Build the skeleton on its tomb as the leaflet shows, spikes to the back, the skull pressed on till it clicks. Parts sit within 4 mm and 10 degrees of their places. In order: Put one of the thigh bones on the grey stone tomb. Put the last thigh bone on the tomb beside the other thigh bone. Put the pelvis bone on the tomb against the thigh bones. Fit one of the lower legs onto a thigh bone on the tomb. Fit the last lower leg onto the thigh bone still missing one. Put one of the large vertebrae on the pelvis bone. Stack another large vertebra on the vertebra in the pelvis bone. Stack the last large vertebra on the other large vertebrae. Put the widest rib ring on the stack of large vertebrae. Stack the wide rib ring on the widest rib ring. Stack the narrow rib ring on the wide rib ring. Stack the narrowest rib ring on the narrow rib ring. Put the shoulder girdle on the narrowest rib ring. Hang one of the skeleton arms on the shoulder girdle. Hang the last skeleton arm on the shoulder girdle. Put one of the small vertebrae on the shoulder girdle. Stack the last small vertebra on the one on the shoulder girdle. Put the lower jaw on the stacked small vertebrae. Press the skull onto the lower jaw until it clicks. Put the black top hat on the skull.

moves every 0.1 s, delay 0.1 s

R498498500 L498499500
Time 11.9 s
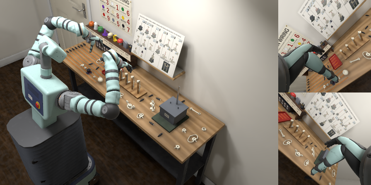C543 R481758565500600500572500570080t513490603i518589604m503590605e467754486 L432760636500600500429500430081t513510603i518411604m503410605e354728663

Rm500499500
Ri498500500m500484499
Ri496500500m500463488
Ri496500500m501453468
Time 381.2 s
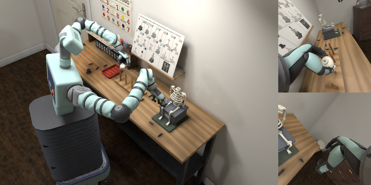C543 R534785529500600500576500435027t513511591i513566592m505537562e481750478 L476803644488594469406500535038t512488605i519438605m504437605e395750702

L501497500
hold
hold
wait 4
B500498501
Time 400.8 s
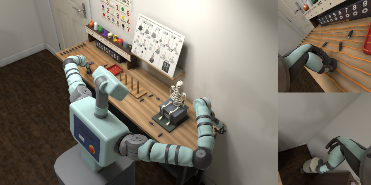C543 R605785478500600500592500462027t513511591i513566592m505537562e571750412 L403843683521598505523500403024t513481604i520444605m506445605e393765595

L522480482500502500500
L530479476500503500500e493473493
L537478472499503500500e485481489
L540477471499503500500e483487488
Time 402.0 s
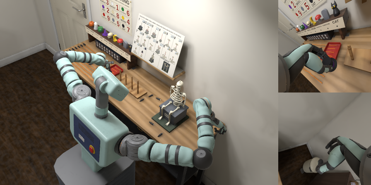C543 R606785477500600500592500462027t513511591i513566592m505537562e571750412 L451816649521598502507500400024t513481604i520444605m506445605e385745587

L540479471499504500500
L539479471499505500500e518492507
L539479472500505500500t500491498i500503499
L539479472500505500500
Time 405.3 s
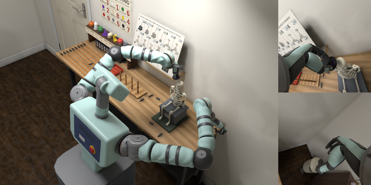C543 R606786477500600500592500462027t513511591i513566592m505537562e571750412 L560763572520598493470499405023t513480604i520444605m506445605e469722567

L497499501
hold
Lt501493499
hold
hold
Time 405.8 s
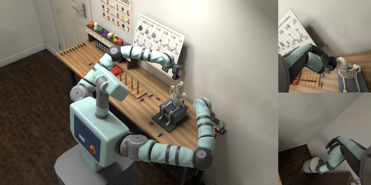C543 R606785477500600500592500462027t513511591i513566592m505537562e571750412 L560763572520598493470499405023t513480604i520444605m506445605e469722567

hold
hold
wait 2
L506498497495501500500
L513499494489500501500
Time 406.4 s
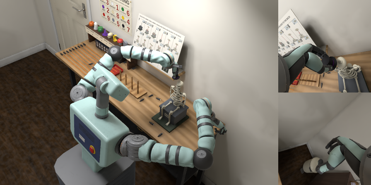C543 R606785477500600500592500462027t513511591i513566592m505537562e571750412 L560763572520598491470498405023t513480604i520444605m506445605e469722567

L513501494488500501500
L511501494490500500500
L508503496493500500500
L505504497495500500500
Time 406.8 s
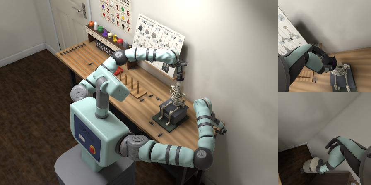C543 R606786477500600500592500462027t513511591i513566592m505537562e571750412 L566764568518595475470482406023t513480604i520444605m506445605e475727564

L501504499
L498504500
L498503500500500499500
L498503499
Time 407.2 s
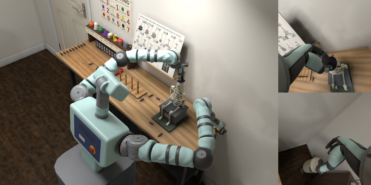C543 R606785477500600500592500462027t513511591i513566592m505537562e571750412 L568767568518594472470479407023t513480604i520444605m506445605e477730564

L498502500
L498503500
hold
hold
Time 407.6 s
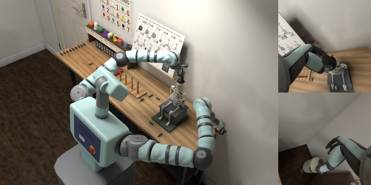C543 R606785477500600500592500462027t513511591i513566592m505537562e571750412 L568768568519594472470479407023t513480604i520444605m505446605e477730565

hold
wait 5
L498494501501500500500
L496487501503500500500
L491487502506500499500i500503500m499502500
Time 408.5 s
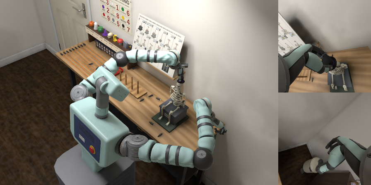C543 R606786477500600500592500462027t513511591i513566592m505537562e571750412 L568767568519594473470479407023t513480604i520444605m506446605e477730564

L486490504509500499500t501495499i500502500
L484493506510500499500
L484496506510500499500i499503499m500502499
L487498505507500500500t500495499
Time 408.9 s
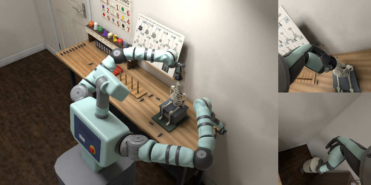C543 R606785477500600500592500462027t513511591i513566592m505537562e571750412 L563763570520597485470491405023t513480604i521443606m505445606e472725566

L491498503505500500500
L494499501
L497499500
Lt500494499i500504499
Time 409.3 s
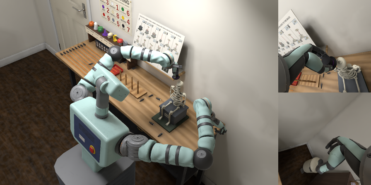C543 R606786477500600500592500462027t513511591i513566592m505537562e571750412 L560763572521598493470500405023t513480604i520444605m505445605e469723568

hold
Lm500503499
hold
hold
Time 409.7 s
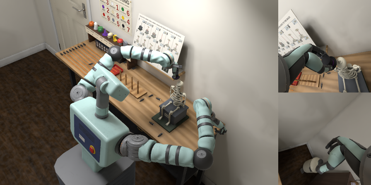C543 R606785477500600500592500462027t513511591i513566592m505537562e571750412 L560763572521598493470499405023t513480604i521444605m505445605e469723568

Lt501493499
hold
L499498500499500500500
L504499498494500500500
L511499495489500501500t501493498
L513500494488500501500
L511501495490500500500
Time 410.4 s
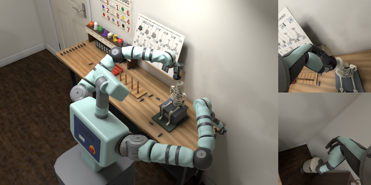C543 R606785477500600500592500462027t513511591i513566592m505537562e571750412 L562763571519597484470490405023t513480604i521444605m505445605e472725566

L507502496492500499500
L504504498494500499500
L501504499
L500503500
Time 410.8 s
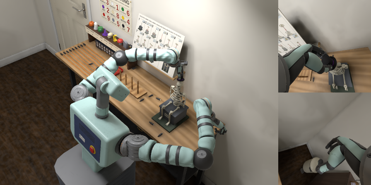C543 R606786477500600500592500462027t513511591i513566592m505537562e571750412 L567765568519594472470478407023t513479604i521444605m505445605e476729565

L498501501
L497500501
L497499500
L497499499
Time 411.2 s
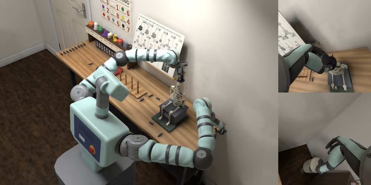C543 R606786477500600500592500462027t513511591i513566592m505537562e571750412 L567767569519594471470478407023t513479604i521444605m505445605e476730565

L498499498
hold
L499499499
L499499500
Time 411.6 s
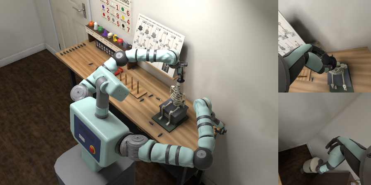C543 R606785477500600500592500462027t513511591i513566592m505537562e571750412 L567767568520594471470478407023t513479604i521444605m505445605e477730565

L499499501
L498499502
L497499501
L496499500
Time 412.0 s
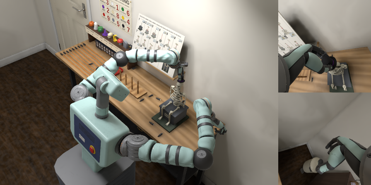C543 R606786477500600500592500462027t513511591i513566592m505537562e571750412 L568767568519594471470478407023t513479604i521444605m505445605e477730565

hold
L497499499
L498500499
L499500500
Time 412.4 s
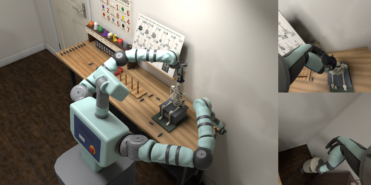C543 R606785477500600500592500462027t513511591i513566592m505537562e571750412 L567767568520594471470478407023t513479604i521444605m505445605e476730566

L499501500
L498501500
L498501500
hold
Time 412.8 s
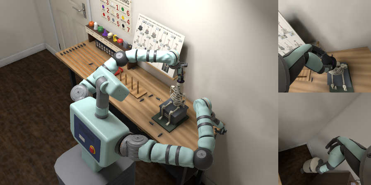C543 R606785477500600500592500462027t513511591i513566592m505537562e571750412 L567768568520594471470478407022t513480604i521444605m505446605e476730566

hold
hold
hold
hold
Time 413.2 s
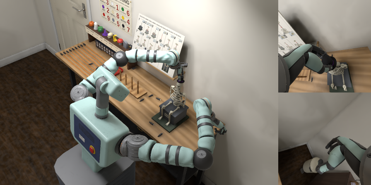C543 R606786477500600500592500462027t513511591i513566592m505537562e571750412 L567768568520594471470478407022t513480604i521444605m505446605e476730566

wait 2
L497493500501500500500
L496487501502500500500
L491487502506500500500t500493499i498505499m501503499e495489497
L486490503510500500500
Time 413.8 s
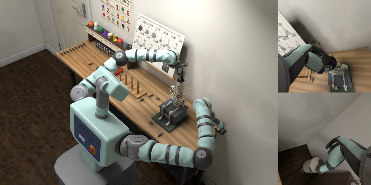C543 R606786477500600500592500462027t513511591i513566592m505537562e571750412 L567766569519594473470479407022t513480604i521444605m505446605e476729565

L484493504511500499500
L485496505511500499500
L488498504508500500500
L492499503505500501500t500495499i500503499m500501499
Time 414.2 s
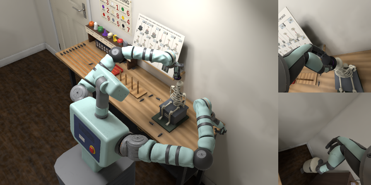C543 R606785477500600500592500462027t513511591i513566592m505537562e571750412 L561763571521597488470495405023t513480604i520444605m506446605e470723567

L495498502
hold
hold
hold
